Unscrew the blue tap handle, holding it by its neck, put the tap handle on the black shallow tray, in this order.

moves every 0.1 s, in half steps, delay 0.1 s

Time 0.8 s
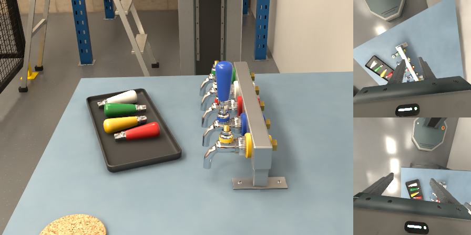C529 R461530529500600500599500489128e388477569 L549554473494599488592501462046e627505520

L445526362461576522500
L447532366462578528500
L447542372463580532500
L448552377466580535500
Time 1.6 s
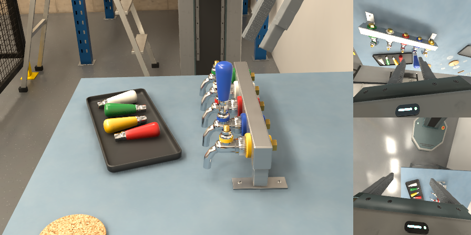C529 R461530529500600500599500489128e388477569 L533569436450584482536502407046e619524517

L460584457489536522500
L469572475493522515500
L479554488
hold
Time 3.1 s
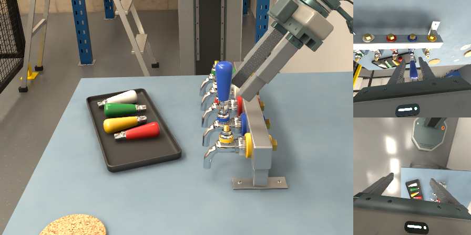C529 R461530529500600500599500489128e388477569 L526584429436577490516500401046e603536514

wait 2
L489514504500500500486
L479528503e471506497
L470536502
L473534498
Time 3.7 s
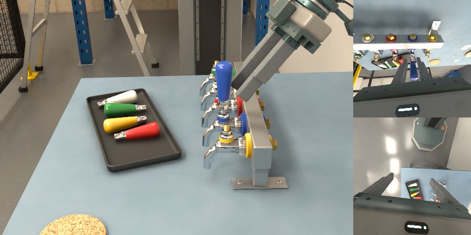C529 R461530529500600500599500489128e388477569 L524587429436577490516501401032e601537514

L480526499
L486516501498500499475
hold
hold
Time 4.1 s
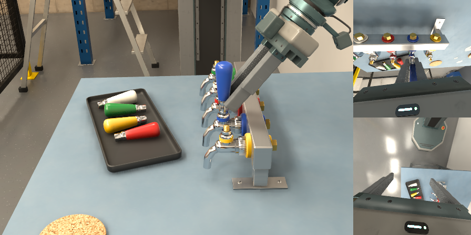C529 R461530529500600500599500489128e388477569 L521591428437577490516500401018e598538514

L497504503500500500500
hold
L497504503500494500500
L497504503500488500500
L497504503500478500500
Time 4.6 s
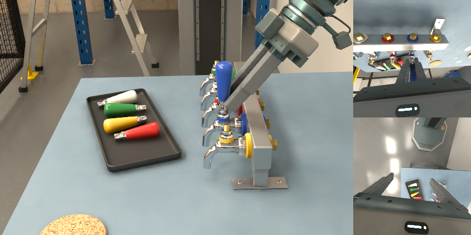C529 R461529529500600500599500489128e388477569 L520591428437577489517500402018e599539514

L497504503500466500500
L499506504500450500500
L499506504500438500500
L498506506502430501500e548512514
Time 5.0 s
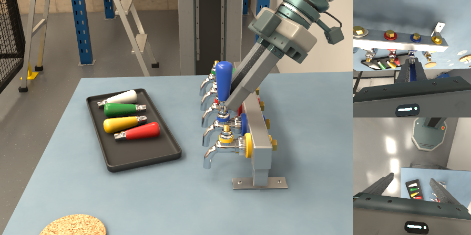C529 R461529530500600500599500489128e388477569 L520591428440577479533499406018e606540516

L496506505502426501500e523528513
L496504505502424501500e497548513
L496504505502416501500e463576514
L495502503500406503500e433578510
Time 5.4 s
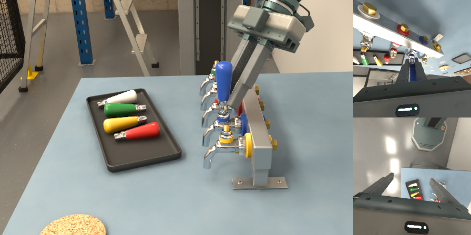C529 R461529529500600500599500489128e388477569 L520591429453577456567499426019e612544518

L496502502502396504500
L497502503501390506500
L497502500500386503500
L500502500500384503500
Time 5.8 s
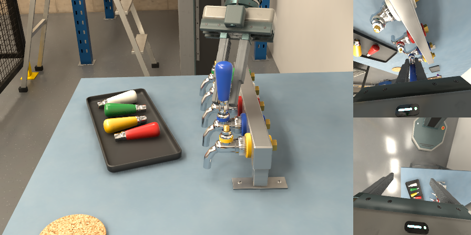C529 R461529529500600500599500489128e388477569 L519591429488577437598499480019e594554518

L500502500500388503500
L500502500500394503500e325456499
L502502501497404503500
L503502500497420503500
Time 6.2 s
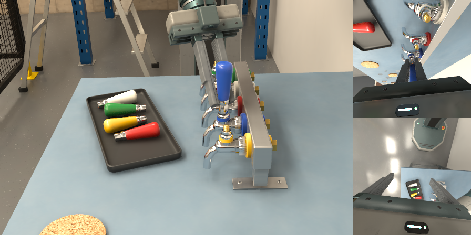C529 R461529530500600500599500489128e388477569 L519591429523577440594499534018e573552517

L504500501499440502500
L504496501499464502500
L506494502
hold
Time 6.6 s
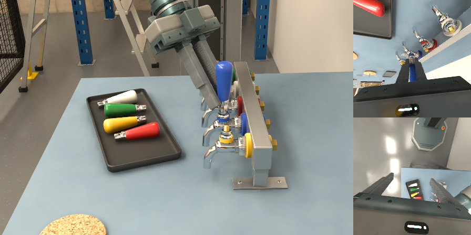C529 R461530529500600500599500489128e388477568 L518591429543577452575499566018e552543519

hold
hold
hold
L503498503499516502512
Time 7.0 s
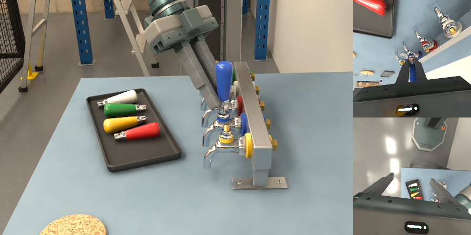C529 R461530529500600500599500489128e388477569 L518591429544577453573500568018e551543519

L503502503499536502500
L504504501499560502500
L505504504500578500500e645548487
L505500504500594500500
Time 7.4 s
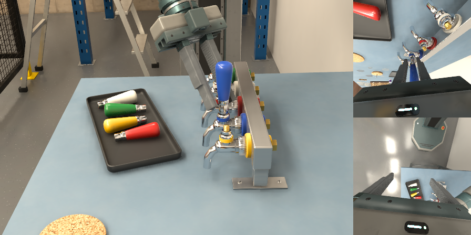C529 R461530529500600500599500489128e388477569 L519592428529577443589500546030e567550517

L503500505500610500500
L505498507500620500500e680516508
L505498507500622500500e663500512
L503496505500618500500e636486513
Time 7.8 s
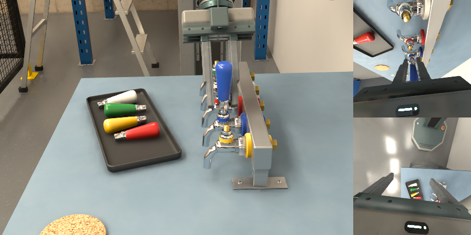C529 R461529529500600500599500489128e388477569 L519592428491577437599499485030e596553518

L502496504499608502500e605470508
L502494501499598502500
L503492500500590503500
L503494500500584503500
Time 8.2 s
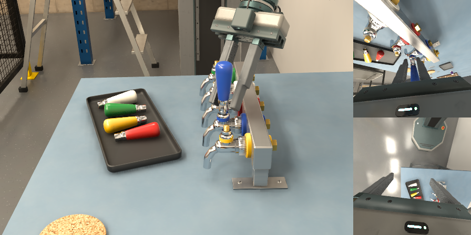C529 R461530529500600500599500489128e388477569 L519593429462577450579499439030e608550519

L501492498500582503500
L501494498499580502500
L500494500499578502500
L500496503497566503500
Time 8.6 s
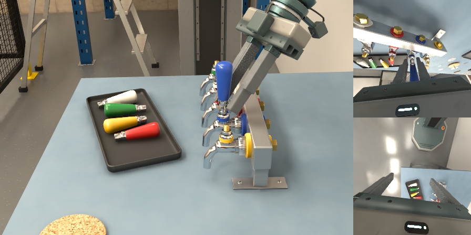C529 R461530529500600500599500489128e388477569 L520592428442578475539500408030e605545517

L499494504497552503478
L499496504499532502500
hold
hold
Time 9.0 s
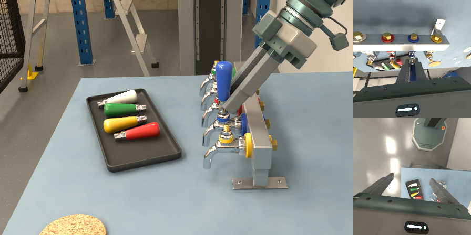C529 R461530529500600500599500489128e388477569 L520592428437577489517500401018e596542514

L501496506500498500500
L501498506500484500500
L501498506500466500500
L501498506500446500500
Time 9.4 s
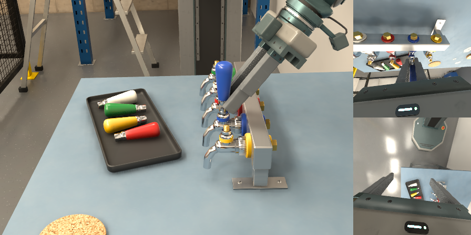C529 R461530529500600500599500489128e388477569 L520592428438577484524500403018e600544515

L499498507500432500500
L498498506499424502500e543542523
L496498507500418503500e509564523
L498498506500414503500e477576522
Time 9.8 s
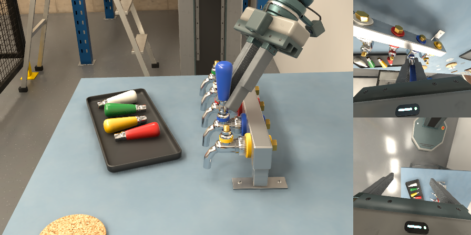C529 R461530529500600500599500489128e387477569 L520592428451577460562499421018e609550519

L498498506500408503500
L496498505499404504500
L496498505499398504500
L497498503501394506500
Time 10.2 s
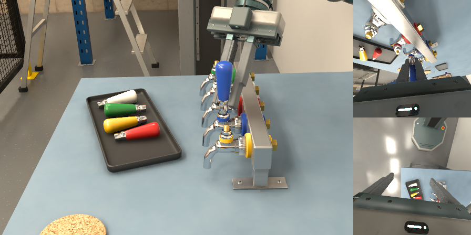C529 R461530529500600500599500489128e388477569 L520592428474577441590498457018e604557521

L497498503502392504500
L497498503500392503500
L499498502500396503500e337462493
L499498502499400502500
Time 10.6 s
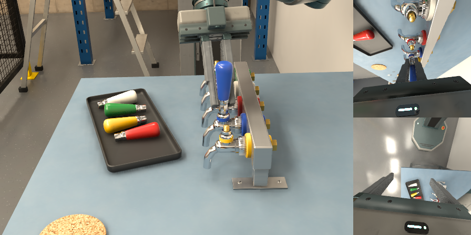C529 R461529529500600500599500489128e388477569 L519592429516577438597499524018e576557519

L502498501499410502500
L502498501499426502500
L502496504499446502500
L502492504
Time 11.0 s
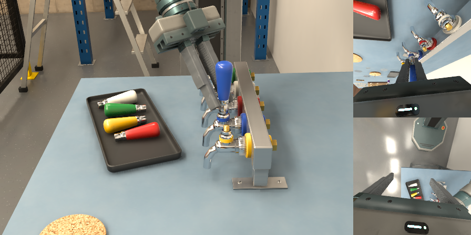C529 R461530529500600500599500489128e388477569 L519592428541577451577499564018e553547520

L503490505499486502500
hold
hold
hold
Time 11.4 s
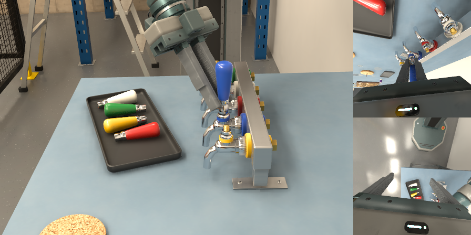C529 R461530529500600500599500489128e388477569 L519592428544577453573500568018e550546521

L502494504498516499512
L502496504497536500500e570536487
L503496503497560500500
L507506504500578500500
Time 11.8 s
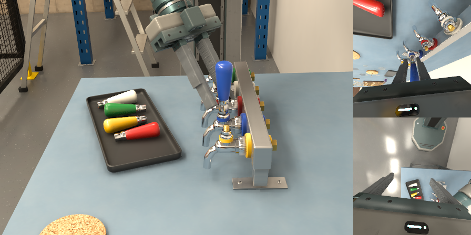C529 R461529530500600500599500489128e388477569 L518591428536576446583501556030e559550519

L507506504501594498500
L506504505501610498500e675540501
L505502507501622498500e680524508
L505500507500624500500e669506512
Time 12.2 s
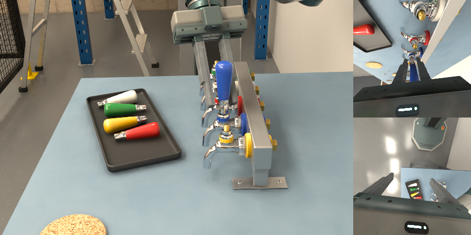C529 R461530529500600500599500489128e388477569 L519591428502576436600499502030e587558519

L504500508502620501500
L503498505502612501500
L503496503500602503500e571468501
L503496500500594503500
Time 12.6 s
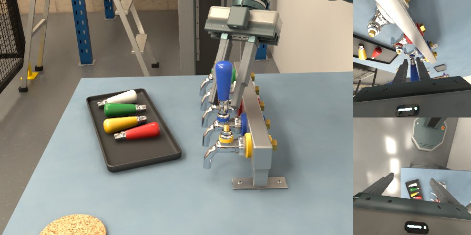C529 R461529529500600500599500489128e388477569 L519592429464577448582499442030e606555520

L503496500500590503500
L503496500500588503500
L504494498500586503500
L502496501497576503500
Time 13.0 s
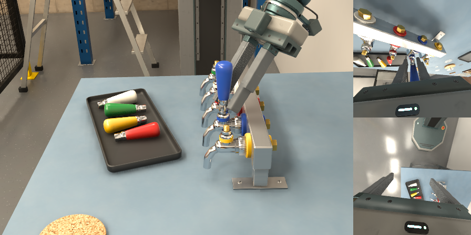C529 R461530529500600500599500489128e388477569 L520592428445578469550500413030e607551519

L499494502497562503500
L498496506497542503477
hold
hold
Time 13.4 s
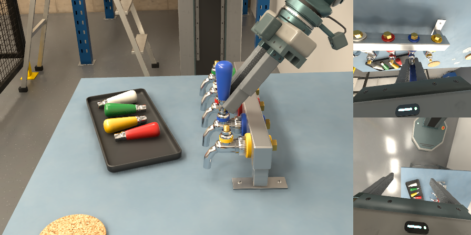C529 R461530529500600500599500489128e388477569 L520592428436576488518500402018e596545515

hold
L501498506498492499500
L501498506500476497500
L501498506501454498500
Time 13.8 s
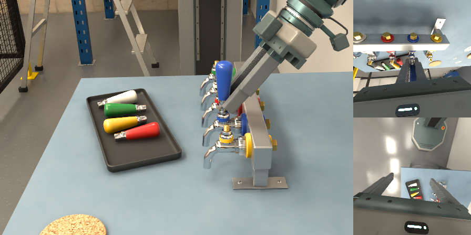C529 R461530529500600500599500489128e388477569 L520592428437577486521500402018e597545516

L499498507500438500500e559550525
L499498507499426502500e541570531
L499498507500416503500e508586535
L499498507500408503500
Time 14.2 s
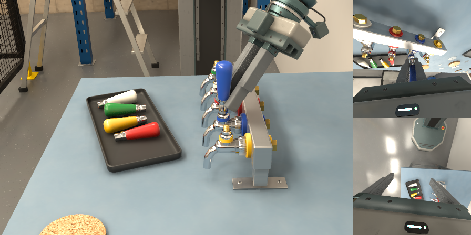C529 R461530529500600500599500489128e387477569 L520592428449577463557499418018e606555520

L498498506500402503500
L498498506499396504500
L498498506499394504500
L498498506499392504500
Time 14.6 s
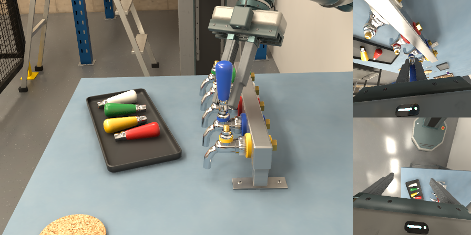C529 R461530529500600500599500489128e388477569 L519592428477577440593498462018e597563522

L499496504499392504500
L499496504499390504500
L499496504499394504500
L499498504499398504500e338442496
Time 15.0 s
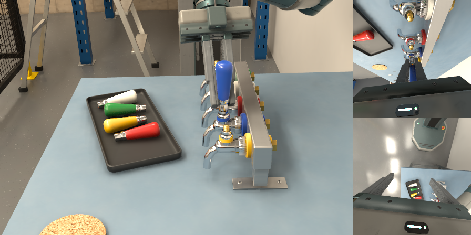C529 R461530529500600500599500489128e388477569 L519592428515577437598499522018e574562521

L500498503499408502500
L500498503499424502500
L502496504499444502500
L502492504499466502500
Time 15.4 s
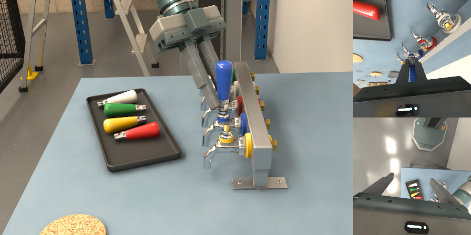C529 R461530529500600500599500489128e388477569 L519592428541577450578499563018e552550522

L503490505
hold
hold
hold
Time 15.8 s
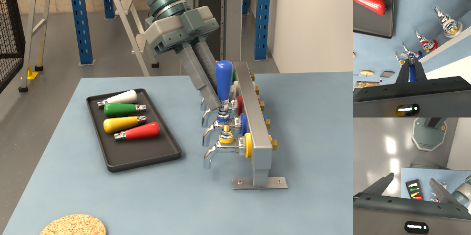C529 R461530529500600500599500489128e388477569 L519592428544577453573500568018e548548522

L502492504497516500512
L502496504497536500500
L503496505497560500500e611564490
L506504505500578500500
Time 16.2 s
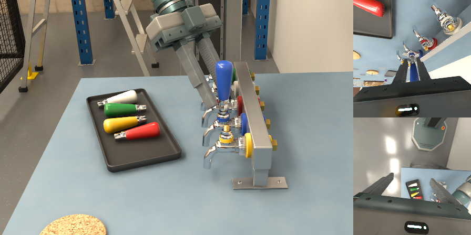C529 R461529529500600500599500489128e388477569 L518591429538577448580501559030e553551522

L507504504501594498500
L505504504501610498500
L505502504500622500500
L505500504500626500500e664510508
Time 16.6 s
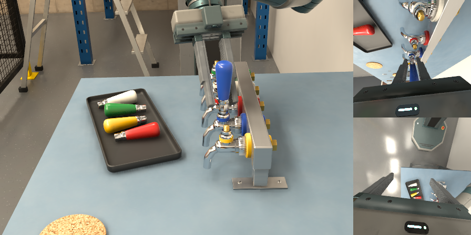C529 R461530529500600500599500489128e388477569 L519592428502577436600500502030e583563521

L506498505499624502500
L505496504499616502500
L503494503500608503500
L503494500500600503500e540452486
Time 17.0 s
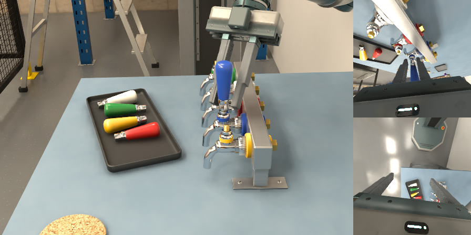C529 R461530529500600500599500489128e388477569 L519592429467577446584499446030e600562522

L501494498500596503500
L503494497500592503500
L504494498499586504500
L502492501497572503500
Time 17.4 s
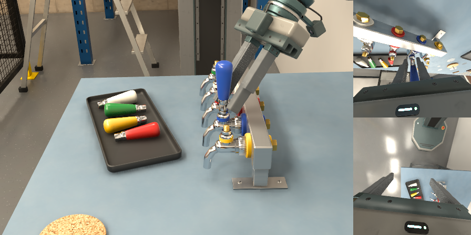C529 R461530529500600500599500489128e388477569 L520592428442578475540500408030e602552518

L500494503497554503477
L499494504499532502500
hold
hold
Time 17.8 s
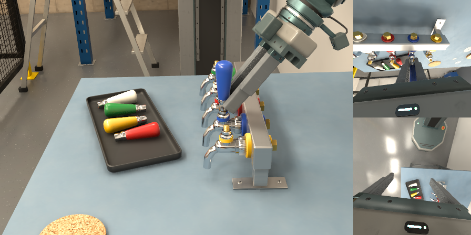C529 R461530529500600500599500489128e388477569 L520592428437576489517500401018e594546515

L501496506498498499500
L501496506498484499500
L501498506500466500500
L501498506500444500500
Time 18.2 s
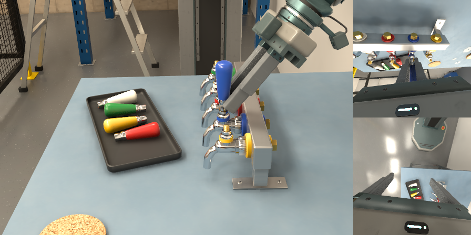C529 R461530529500600500599500489128e388477569 L520592428438577484524500403018e597548516

L501496506499428502500
L499496507499418502500e544552528
L498496506497414503500
L498496506499410504500
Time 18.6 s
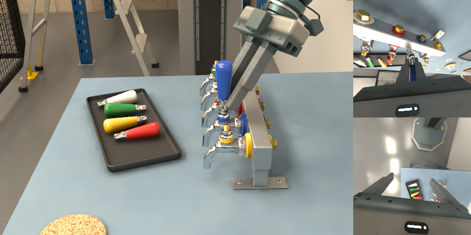C529 R461530529500600500599500489128e388477569 L520592428451577459563499423018e606557521

L498496506499404504500
L498496506500398503500
L498496506500394503500
L497496503499392504500
